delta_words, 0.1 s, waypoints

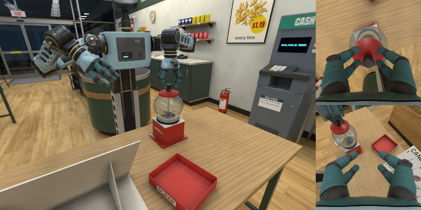R -179 133 579, 73 68 4, 5 0 -100, 46, tips 19 -31 131, 19 31 131, -19 31 131, -19 -31 131. L 57 198 735, 0 100 0, -98 0 -22, 37, tips 19 27 131, 19 -27 131, -19 -27 131, -19 27 131. Base. Camera 519, 0 38 92, 100 1 0

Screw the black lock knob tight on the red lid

R right 0 tipaway 0 open 1t500500500i500500500m500500500r500500500 L right 5 away 3 ccw 20 close 1t500500500i500500500m500500500r500501500 B500500500
